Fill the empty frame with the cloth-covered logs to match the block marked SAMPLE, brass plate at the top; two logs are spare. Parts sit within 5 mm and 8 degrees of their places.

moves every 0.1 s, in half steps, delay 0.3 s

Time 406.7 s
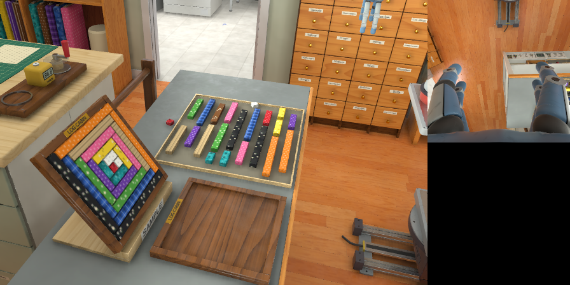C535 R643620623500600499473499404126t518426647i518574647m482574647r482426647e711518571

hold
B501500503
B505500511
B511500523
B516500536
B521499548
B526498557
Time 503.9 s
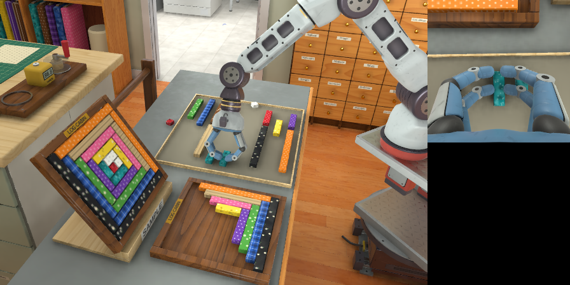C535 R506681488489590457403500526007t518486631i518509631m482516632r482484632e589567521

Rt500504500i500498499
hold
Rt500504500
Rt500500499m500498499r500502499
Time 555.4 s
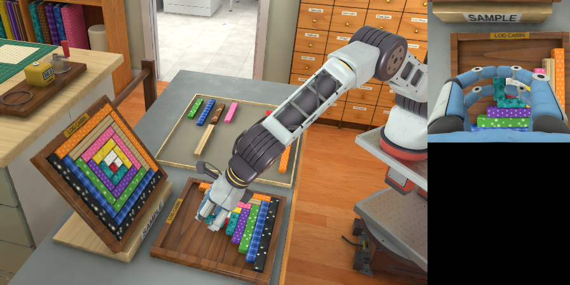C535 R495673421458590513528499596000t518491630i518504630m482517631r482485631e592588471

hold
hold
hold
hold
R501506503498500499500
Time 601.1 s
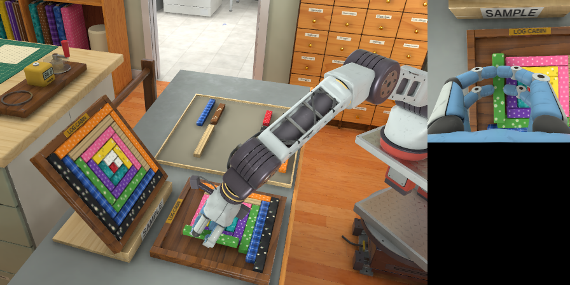C535 R493675411459591512529500596000t518491630i518504630m482516631r482484631e588600464

R507504504
R507502504
R505500503
hold
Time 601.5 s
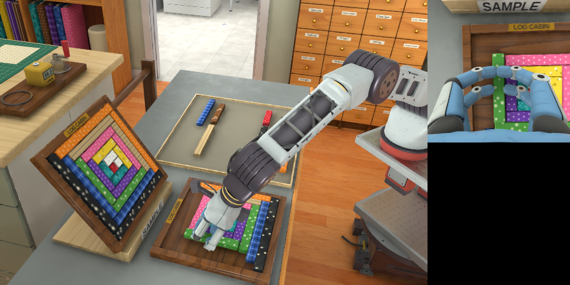C535 R493678412460591512529500596000t518491630i518504630m482516631r482484631e588600465

hold
Ri500497499
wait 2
Rt500499500i500500499m500498499r500503498
R503502499t500492501i500509501m500504500r500498499
R503500499t500485501i500520500m500509500r500493499
R500496500t500484502i500521501m500511501r500491500
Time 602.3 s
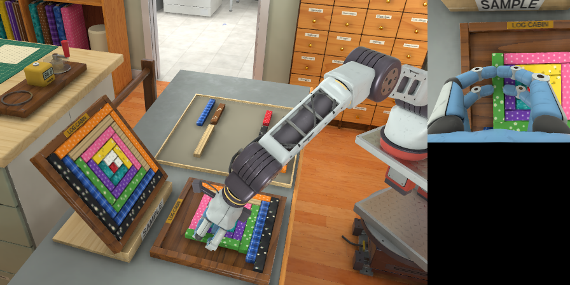C535 R494678412460591512529500596000t518491630i518504630m482515631r482483631e589598465

R499486502i500515500m500509500
R499476506500498500500
R498466524500490500500t500499500i500502500m500502500
R496464545500480500500t500501499
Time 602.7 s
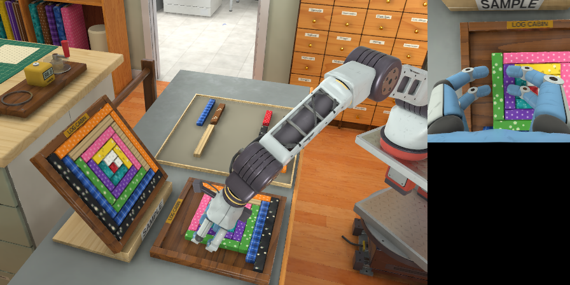C535 R494677412460591512529500596034t518474632i518524631m482525631r482475631e589598465

R495468568500470500500t500501498
R495478579500464500500
R495486584500462500500
R495492584500460500500
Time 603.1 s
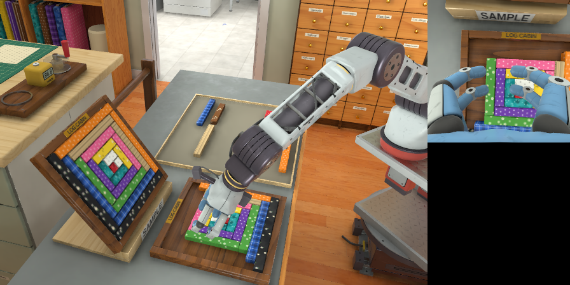C535 R493671418459591508519500598037t518473632i518526631m482527631r482474631e590591469

R495498584500460500500
R495498584500462500500
R495500584500462500500
R494500586500462500500
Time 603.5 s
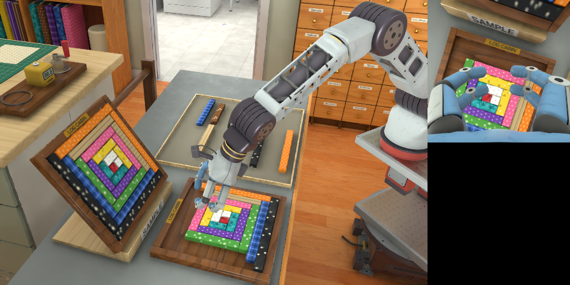C535 R492669435458591496492500600036t518474630i518526631m482527631r482474631e593577482

R496500587501462498500
R497500585503462499500
R497500585502460501500
R497500585500460500500
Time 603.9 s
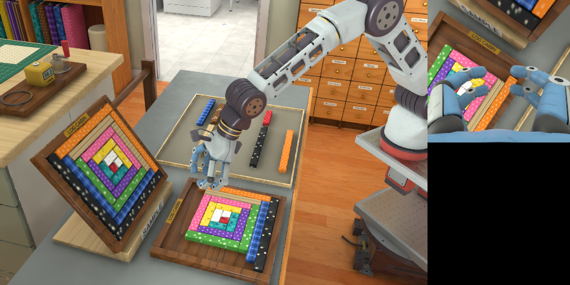C535 R491669454461591484463500593036t518474630i518526631m482527631r482474631e593569498

R497500588500460500500
R498500586500460500500
R498500586500460500500
R497502585501462498500
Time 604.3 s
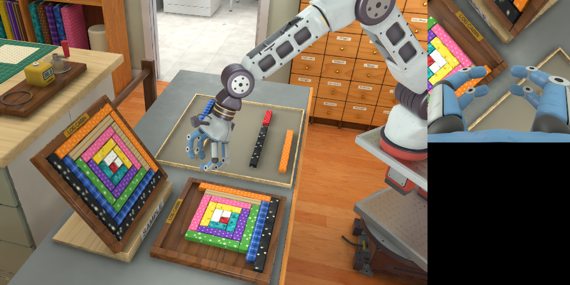C535 R490669469465590475442500581036t518474630i518526631m482527631r482474631e592567506

R498502586501462498500
R498504586500460500500
R497504588500460500500
R498508586501462498500
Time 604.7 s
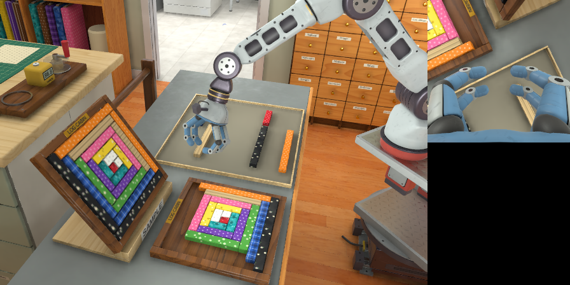C535 R490669486473590466422500562036t518474630i518526631m482527631r482474631e590567517

R499512577501466498500
R501518564498470499500
R501518544498480499500
R500516525500488500500
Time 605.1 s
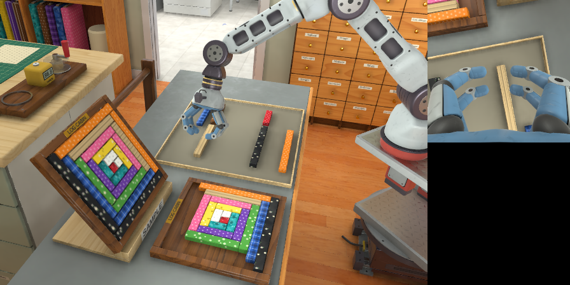C535 R489670505484590460407500536036t518474630i518526631m482527631r482474631e584572529

R500510509
R500506504
hold
hold
